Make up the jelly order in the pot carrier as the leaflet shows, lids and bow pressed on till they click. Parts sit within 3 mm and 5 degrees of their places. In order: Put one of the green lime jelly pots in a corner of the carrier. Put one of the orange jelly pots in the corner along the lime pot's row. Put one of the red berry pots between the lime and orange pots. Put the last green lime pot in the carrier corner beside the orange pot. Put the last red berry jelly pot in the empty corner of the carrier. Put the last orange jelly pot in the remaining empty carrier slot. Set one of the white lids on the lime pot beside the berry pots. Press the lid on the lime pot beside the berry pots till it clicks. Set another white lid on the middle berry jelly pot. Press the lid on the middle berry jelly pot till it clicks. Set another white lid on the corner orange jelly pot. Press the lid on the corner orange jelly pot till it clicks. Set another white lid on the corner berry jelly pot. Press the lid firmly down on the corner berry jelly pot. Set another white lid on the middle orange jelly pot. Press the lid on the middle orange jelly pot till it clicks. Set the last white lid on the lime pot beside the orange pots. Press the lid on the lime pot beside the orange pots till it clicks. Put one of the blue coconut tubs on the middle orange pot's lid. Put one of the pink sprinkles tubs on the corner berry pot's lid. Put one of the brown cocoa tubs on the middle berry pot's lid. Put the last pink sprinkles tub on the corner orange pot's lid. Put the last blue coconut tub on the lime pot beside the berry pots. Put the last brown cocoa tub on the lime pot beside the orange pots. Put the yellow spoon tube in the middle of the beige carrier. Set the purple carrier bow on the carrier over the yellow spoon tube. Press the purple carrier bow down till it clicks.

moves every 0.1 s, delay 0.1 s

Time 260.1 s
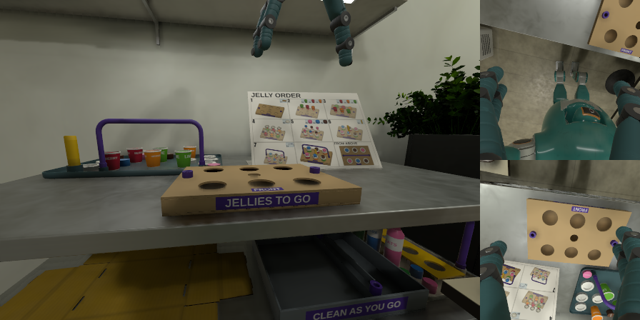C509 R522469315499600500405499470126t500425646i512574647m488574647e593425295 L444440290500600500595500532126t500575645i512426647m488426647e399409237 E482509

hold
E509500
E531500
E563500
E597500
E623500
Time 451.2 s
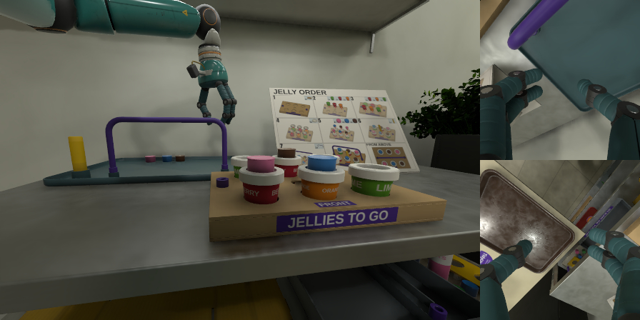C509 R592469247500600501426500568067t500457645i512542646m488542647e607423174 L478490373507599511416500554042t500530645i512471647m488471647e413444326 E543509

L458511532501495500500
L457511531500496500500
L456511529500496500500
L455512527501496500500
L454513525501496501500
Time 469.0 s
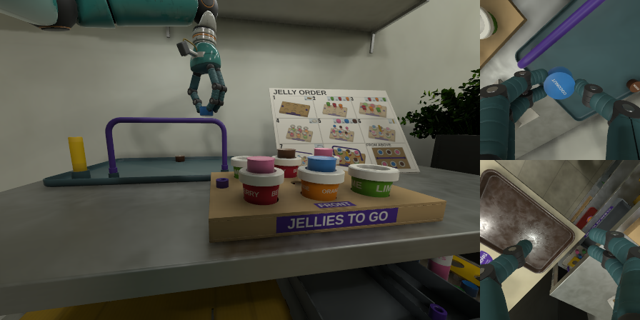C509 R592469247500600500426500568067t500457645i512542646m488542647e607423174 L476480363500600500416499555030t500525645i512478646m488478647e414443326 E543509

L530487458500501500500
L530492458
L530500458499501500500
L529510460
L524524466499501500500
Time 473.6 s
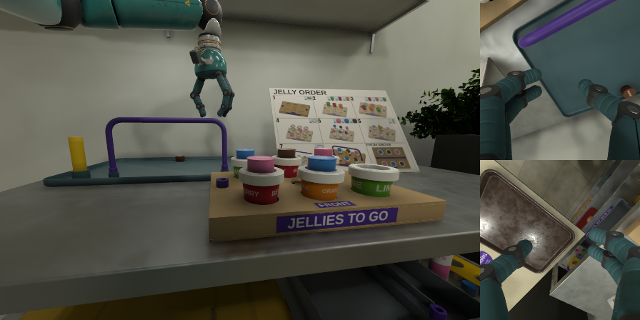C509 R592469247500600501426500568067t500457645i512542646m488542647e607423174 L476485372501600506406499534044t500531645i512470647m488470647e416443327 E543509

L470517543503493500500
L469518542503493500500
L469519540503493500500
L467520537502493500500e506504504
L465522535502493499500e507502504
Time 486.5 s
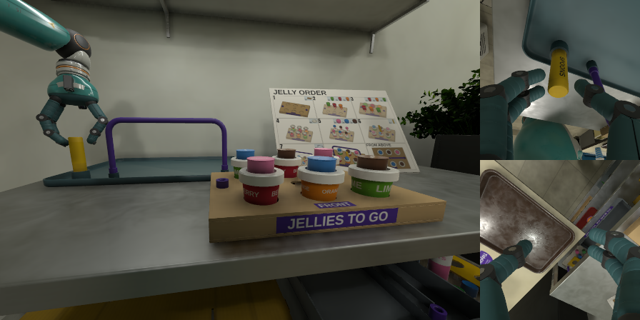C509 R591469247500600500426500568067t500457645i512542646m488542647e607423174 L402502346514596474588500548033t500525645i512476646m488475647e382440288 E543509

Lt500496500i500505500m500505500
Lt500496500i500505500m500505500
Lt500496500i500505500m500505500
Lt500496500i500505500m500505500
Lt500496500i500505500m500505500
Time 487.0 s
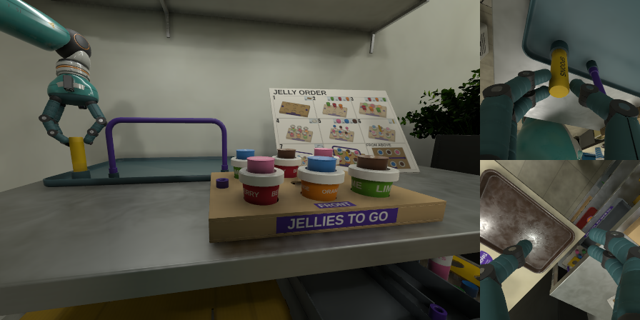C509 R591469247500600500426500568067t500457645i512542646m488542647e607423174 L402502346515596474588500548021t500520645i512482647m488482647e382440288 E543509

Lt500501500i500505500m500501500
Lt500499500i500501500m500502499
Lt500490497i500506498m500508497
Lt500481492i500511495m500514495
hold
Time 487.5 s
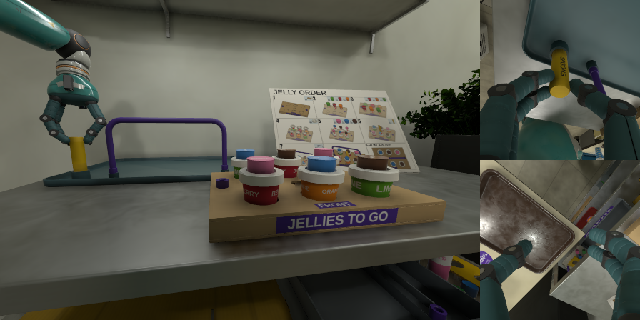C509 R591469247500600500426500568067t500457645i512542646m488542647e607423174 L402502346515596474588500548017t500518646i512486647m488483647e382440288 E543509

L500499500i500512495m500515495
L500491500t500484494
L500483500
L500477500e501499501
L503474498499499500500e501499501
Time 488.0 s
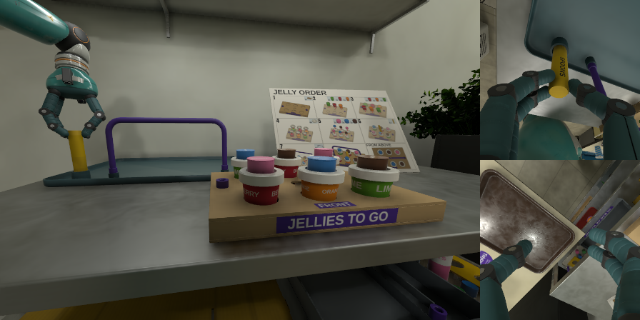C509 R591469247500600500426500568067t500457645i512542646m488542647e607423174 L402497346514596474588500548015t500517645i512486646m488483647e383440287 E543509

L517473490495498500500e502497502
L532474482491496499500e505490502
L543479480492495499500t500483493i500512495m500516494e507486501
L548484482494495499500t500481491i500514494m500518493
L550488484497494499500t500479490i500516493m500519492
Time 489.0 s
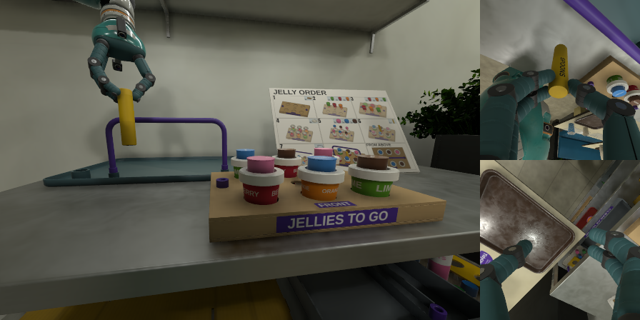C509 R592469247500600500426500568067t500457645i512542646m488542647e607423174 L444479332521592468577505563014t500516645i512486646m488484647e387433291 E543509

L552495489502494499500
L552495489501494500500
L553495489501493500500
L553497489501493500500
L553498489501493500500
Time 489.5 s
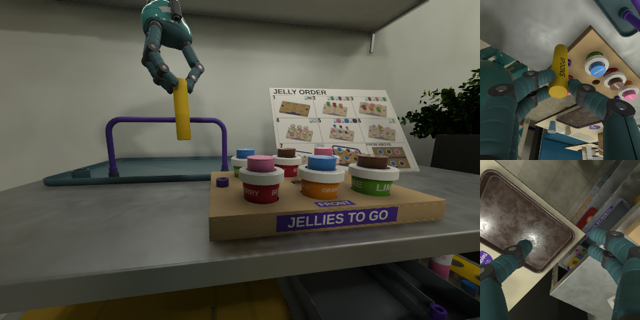C509 R592468247500600500426500568067t500457645i512542646m488542647e607423174 L473476326523594474569503572014t500516645i512486646m488484647e394436304 E543509

L553499489501493500500
L553500490501494500500
L553502491501494500500e549524541
L553507492501494501500e551517533
L553510493502494501500e553515527
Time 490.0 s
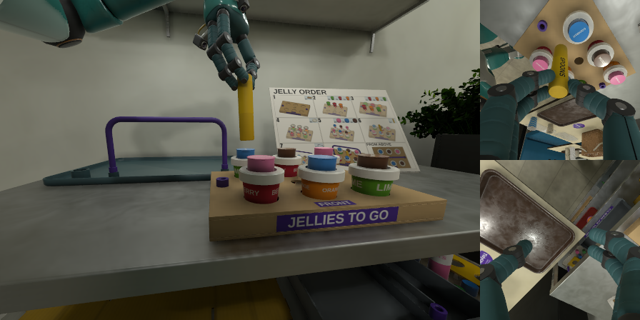C509 R592469247500600500426500568067t500457645i512542646m488542647e607423174 L501477321524595479561502579014t500516645i512486646m488484647e415448328 E543509

L551515496502494501500
L546519499502494500500
L528520500
L509518500501499500500
L500511500
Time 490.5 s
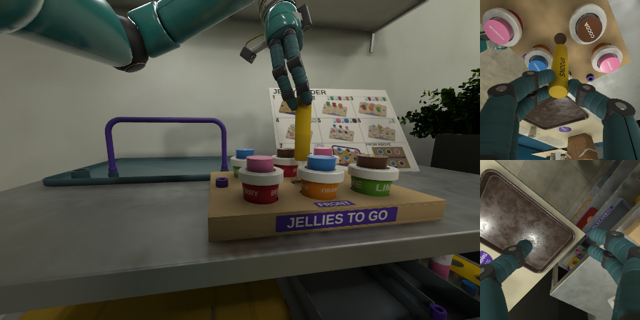C509 R592469247500600500426500568067t500457645i512542646m488542647e607423174 L523486320524596484554501584014t500516645i512486646m488483647e439456338 E543509

hold
hold
hold
L498511500
L497523501499500501500
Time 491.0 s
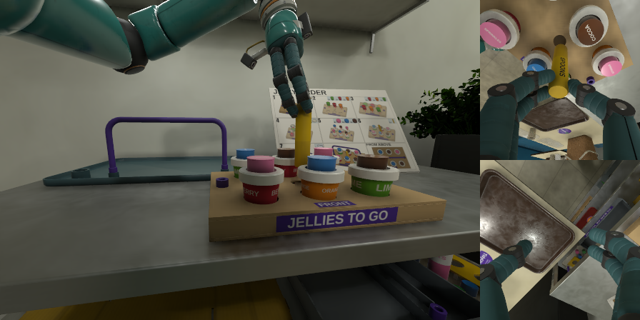C509 R592469247500600501426500568067t500457645i512542646m488542647e607423174 L523488320525596484554500584014t500516645i512486646m488483647e439457338 E543509

R500500500 L498527501
L500524501500500501500
L500519500
L500514500
L500507500
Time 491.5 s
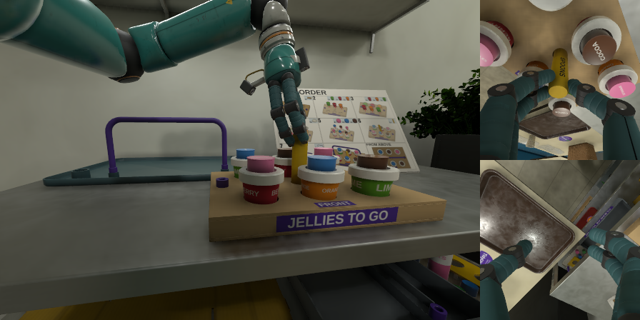C509 R592469247500600500426500568067t500457645i512542646m488542647e607423174 L522500320523596483554502584014t500516645i512486646m488483647e437461339 E543509

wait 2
Lt500484493i500513495m500516494
Lt500494498i500504498m500506498
Lt500501500i500499500m500499500
Lt500502500i500498500m500498500
Lt500503500i500497500m500497500
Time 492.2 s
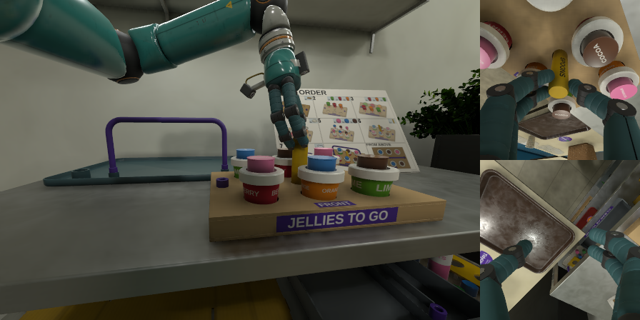C509 R592469247500600500426500568067t500457645i512542646m488542647e607423174 L522501320523596484554501584017t500518645i512485646m488482647e437462339 E543509

Lt500503500i500496500m500496500
Lt500507500i500492500m500494499
L500500500t500505500m500496499
Lm500498500
hold
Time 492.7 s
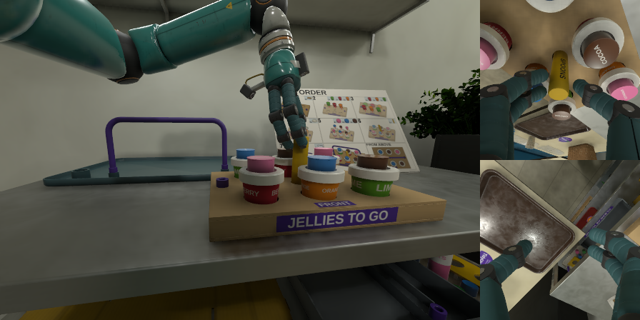C509 R592469247500600500426500568067t500457645i512542646m488542647e607423174 L522501320523596483554502584031t500525645i512478646m488476646e437462339 E543509

L499498500
L497487501
L492475504499499501500
L478472511498494504500
L464476518498490507500
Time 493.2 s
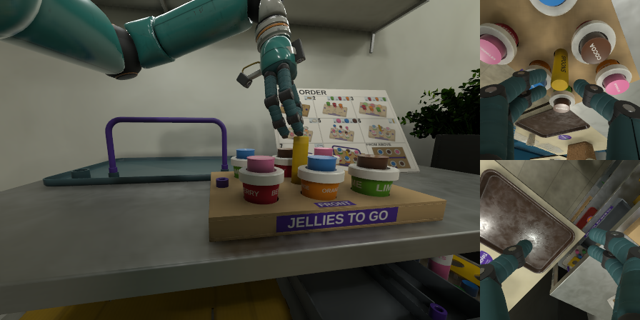C509 R592469247500600500426500568067t500457645i512542646m488542647e607423174 L519495322522596483552503585032t500525645i512476646m488476647e436460338 E543509

L456481522497487509500
L455484523497487509500
L454487524497487509500
L454488524497486510500
L453488524497486510500
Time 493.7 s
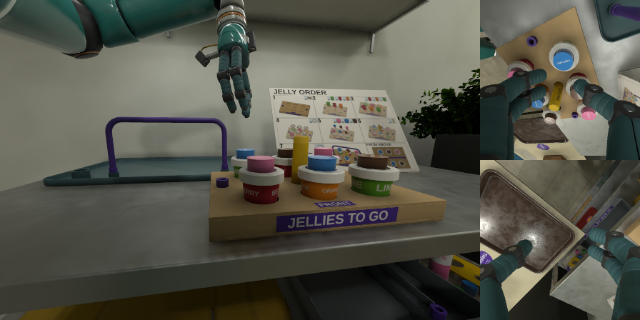C509 R592469247500600501426500568067t500457645i512542646m488542647e607423174 L495485334511598482529514595032t500525645i512476646m488476647e421452332 E543509

L453488523497487510500
L454490523498487510500
L456491522498487509500
L469495516498491507500
L484498508499496504500
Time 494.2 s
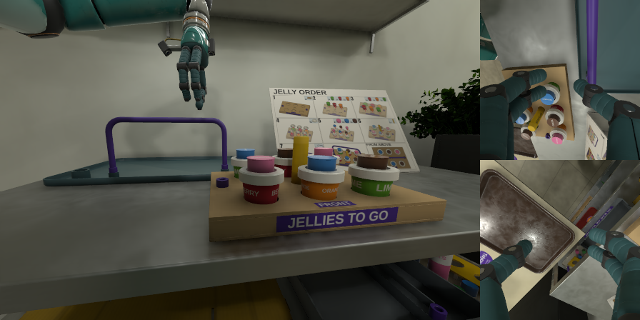C509 R592469247500600501426500568067t500457645i512542646m488542647e607423174 L471479345500598478502522598032t500525645i512476646m488476647e410447324 E543509

L492500505500498502500
L493499504500498502500
L493499504500498502500
L493500504500498502500
L492500504500498502500
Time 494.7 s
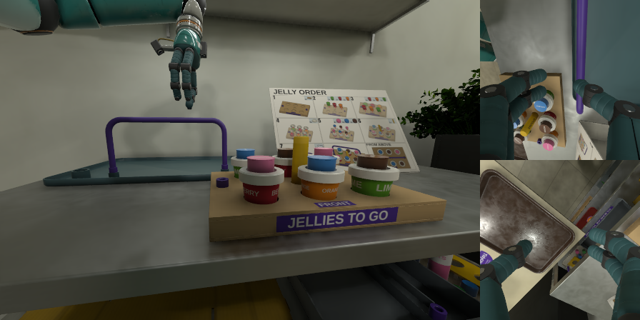C509 R592469247500600500426500568067t500457645i512542646m488542647e607423174 L466479348497597477497523597032t500525645i512476646m488476647e408446323 E543509

L492500504499498501500
L492500504499497501500
L492499504500497502500
L492499505500498502500e499496498
L491501505500497502500e499496497
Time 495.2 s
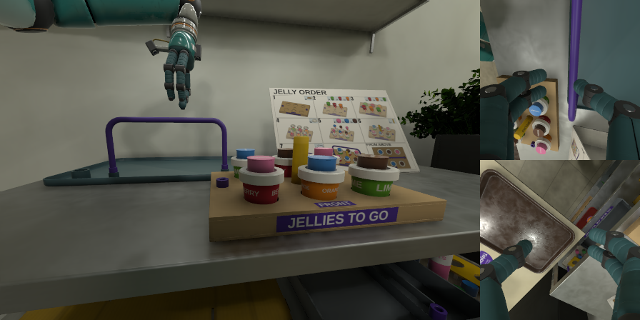C509 R592469247500600500426500568067t500457645i512542646m488542647e607423174 L461479350495597476491524597032t500525645i512476646m488476647e407445322 E543509

L485507507499495503500
L481513509499494505500
L487509507499496503500
L496503502500498501500
hold
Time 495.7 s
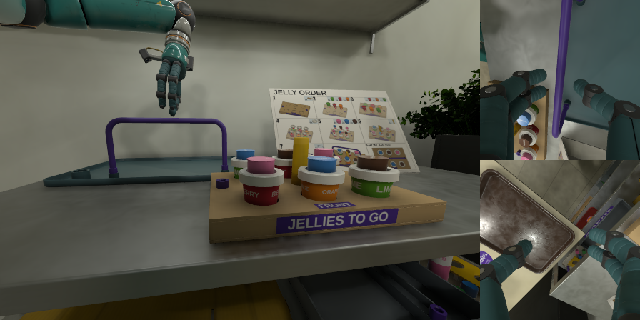C509 R591469247500600500426500568067t500457645i512542646m488542647e607423174 L455483353493596474483525595032t500525645i512476646m488476647e406445321 E543509

hold
L498508498
L496516496
L496517495
L498514496
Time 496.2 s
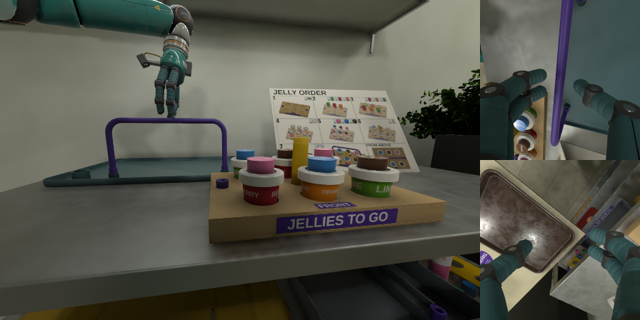C509 R592469247500600500426500568067t500457645i512542646m488542647e607423174 L454487352492596474482524595032t500525645i512476646m488476647e404444319 E543509

L499508497
hold
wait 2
Lt500496501i500504501m500505500
hold
Lt500496500i500504500m500506500
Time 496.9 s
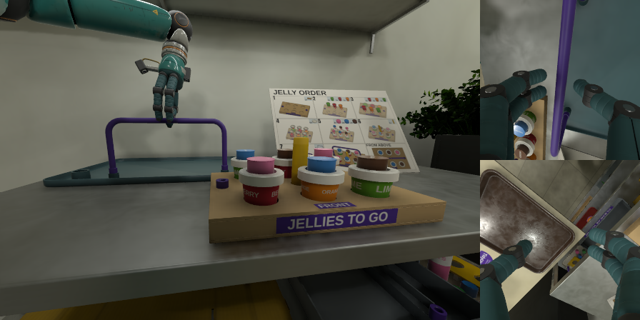C509 R592469247500600500426500568067t500457645i512542646m488542647e607423174 L453490351492596474482524595030t500524645i512477646m488477647e402444318 E543509

Lt500494500i500506500m500506500
Lt500494500i500506500m500506500
Lt500495500i500505500m500506500
Lt500494500i500506500m500506500
Lt500494500i500506500m500506500
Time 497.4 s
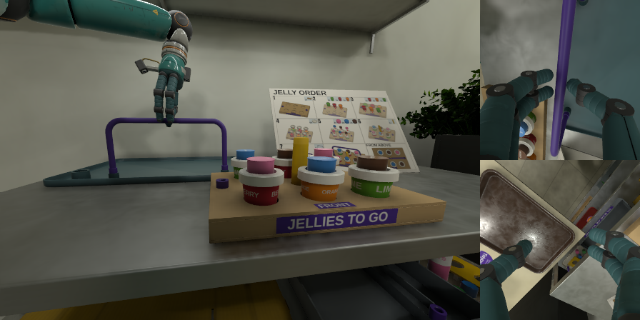C509 R592469247500600500426500568067t500457645i512542646m488542647e607423174 L453490351492596474482524595014t500516646i512485647m488486647e402444318 E543509

Lt500499500i500506500m500501500
Lt500497499i500502499m500503499
Lt500490496i500506497m500508497
Lt500483492i500511495m500513494
Lt500479489i500515493m500517492
Lt500480490
L500494500
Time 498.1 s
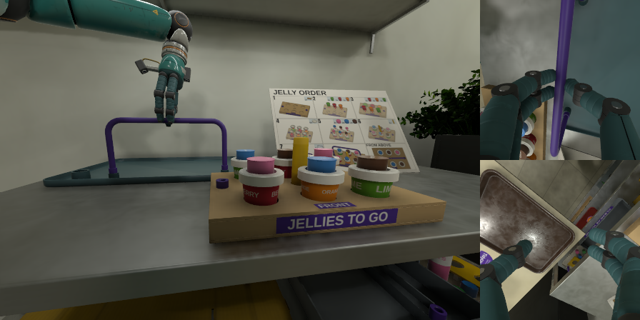C509 R592469247500600500426500568067t500457645i512542646m488542647e607423174 L453490351492596474482524595007t500513645i512489647m488488647e402444318 E543509

L500483500
L504472499501500497500
L510463496502500491500
L520464491502500487500
L531472485502500487500
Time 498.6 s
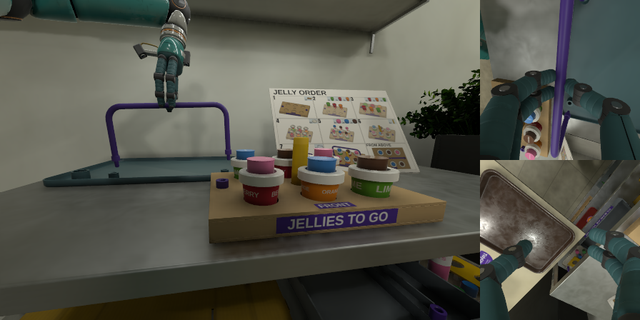C509 R592469247500600500426500568067t500457645i512542646m488542647e607423174 L455479350498597476484524596007t500513645i512489647m488488647e403443318 E543509

L540483482501500491500
L544490481
L545494480499500500500
L546496480499500501500
L546496480499500501500e536505522
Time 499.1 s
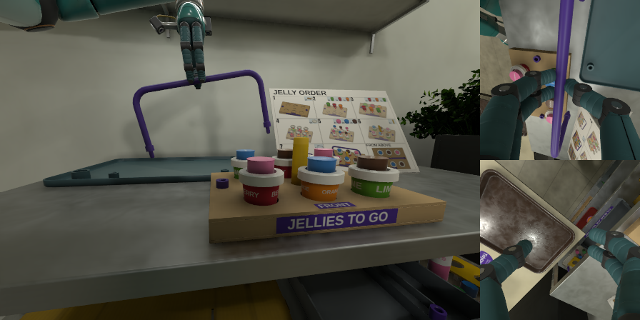C509 R592469247500600500426500568067t500457645i512542646m488542647e607423174 L476470341510597478487524596007t500513645i512489647m488488647e410445324 E543509

L545496480499500501500
L545496480
L546497480500500501500
L546497480499500504500e547492510
L546497479498500508500e552484505
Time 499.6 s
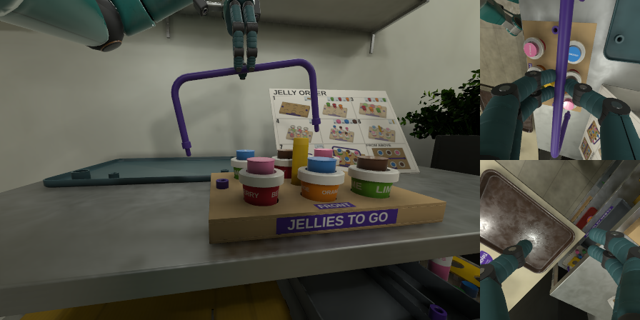C509 R592469247500600500426500568067t500457645i512542646m488542647e607423174 L501468331508597477486524596007t500513645i512489647m488488647e432448335 E543509

L545499480498500511500e553478499
L543506482498500512500e553479495
L533513487499499511500e539484493
L518519492499500508500e524491495
L507517497499500505500e510495497
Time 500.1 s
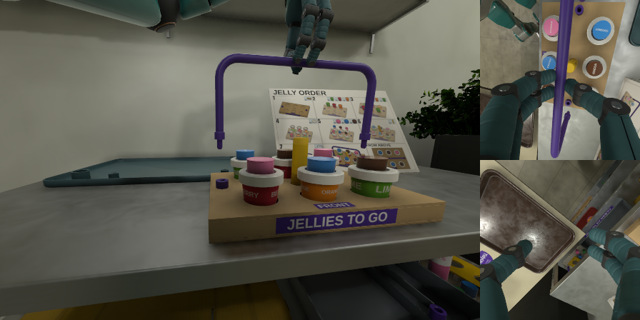C509 R592469247500600500426500568067t500457645i512542646m488542647e606423174 L523470321489596474481524595007t500513645i512489647m488488647e459438334 E543509

L502509500e503498499
L500502500
hold
hold
L500508500499500500500
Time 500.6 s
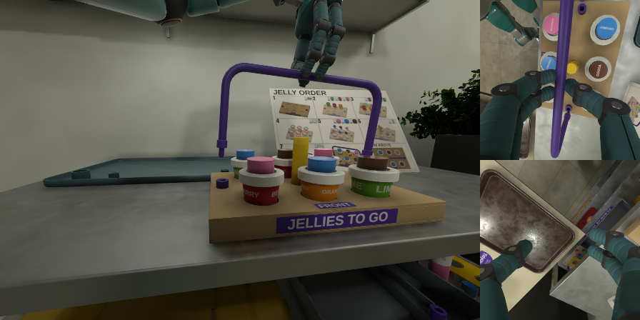C509 R592469247500600500426500568067t500457645i512542646m488542647e607423174 L525474320484595473480524595007t500513645i512489647m488488647e462437334 E543509

L500516499
L500517500
L500513500499500500500
L500507500
hold
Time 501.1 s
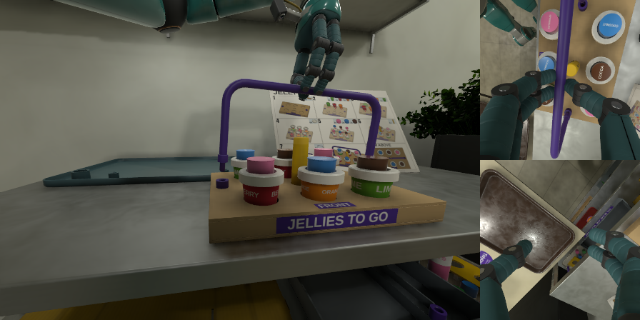C509 R592469247500600500426500568067t500457645i512542646m488542647e607423174 L525480320485595471480525595007t500513645i512489647m488488647e461439335 E543509

hold
L498502500501500499500
L497504499501500498500
L496505499500500497500
L496505500500500496500
